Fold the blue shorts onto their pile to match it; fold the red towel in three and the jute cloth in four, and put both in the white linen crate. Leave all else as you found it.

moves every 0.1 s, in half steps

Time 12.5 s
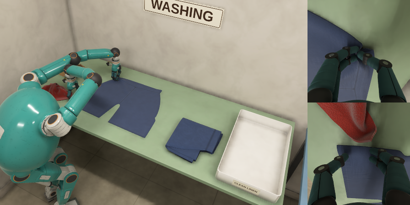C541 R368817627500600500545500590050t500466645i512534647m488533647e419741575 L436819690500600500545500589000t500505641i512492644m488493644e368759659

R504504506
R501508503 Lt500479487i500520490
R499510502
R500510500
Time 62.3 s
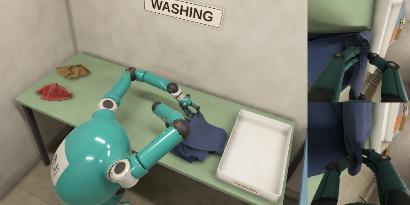C541 R552797520568565467558424470002t500490645i512509647m488509647e536731474 L574797566568565466558424470003t500522644i512503645m488501644e469759621

R463528517e475500538 L463528522498500499500
R463528515e483510532 L465530522
R465528516 L466528520
R465528516 L467526518
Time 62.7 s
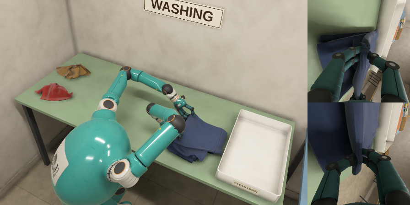C541 R545803523568565466558424471002t500490645i512509647m488509647e532732482 L566803569568565466558424471003t500523644i512503645m488501644e461760623

R465526516 L467524518
R466524514498498499500 L468522521498498499500
R468520515 L468520519
R470518513 L469518517
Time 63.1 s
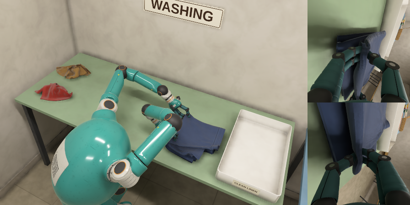C541 R538808527569564466557423471002t500490645i512509647m488509647e529736488 L560808573568564466558424471003t500523644i512503645m488501644e453760625

R479512508 L482510511500500500500
hold
hold
hold
L499500504
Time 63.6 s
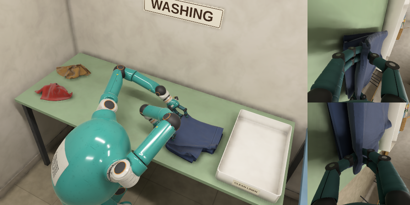C541 R536809528569564466557423471002t500490645i512509647m488509647e528737490 L557809574568565466557424470003t500522644i512503645m488501644e451759625

Rt500520489i500483491m500483491 Lt500482493i500512493m500510494
R496500499t500506495i500496496m500497496 L499498502t500491497i500496499m500496499
R496498499t500486500i500515499m500515499 L499494502t500505501i500477502m500476503
R498496499t500477501i500523500m500523500 L499494502t500511502i500471502m500469503
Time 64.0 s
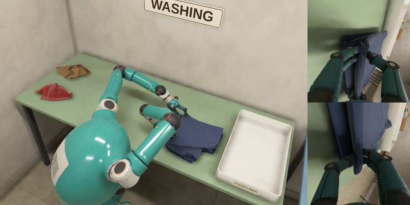C541 R536809528569564466557423471007t500488644i512512646m488512646e528737489 L557809574568565466557424471009t500522644i512496645m488494645e451759625

R498494499t500475501i500524500m500524500 L499494502t500514502i500470501m500469502
Rt500484500i500515500m500515500 L498496499t500510501i500478500m500482500
R500496500t500494500i500506500m500506500 L498496499t500504500i500489500
R500496500i500501500
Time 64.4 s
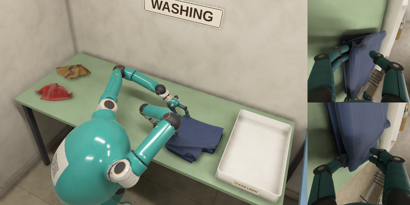C541 R536808528569564466557423471050t500466645i512534646m488533646e528736489 L557808574569564466557423471050t500535646i512468646m488468646e450759625

L500498500t500499500m500496500
R500496500t500501500i500499500 Lm500497500
L500496500
R499496502 L500496500m500499500
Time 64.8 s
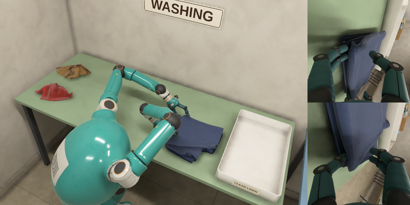C541 R536807527569564466558423471051t500465645i512533646m488533647e528736489 L557807574568565466558424471051t500534646i512467647m488465646e450759625

R497496501 L500496500m500501500
R497496501 L498496499m500502500
R493498502 L493496502
R487498506 L487496506
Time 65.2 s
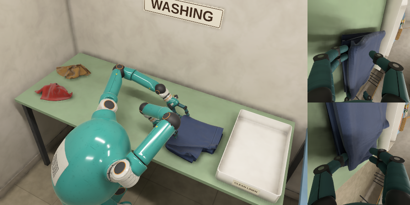C541 R535806528569564466558423472050t500466645i512533646m488533647e527735489 L557806575568564466558424471050t500534646i512467647m488466646e450758625

R479498512 L479498512
R472498514 L472498514
R468496515e474496521 L467498517
R467496517e463486524 L467496518
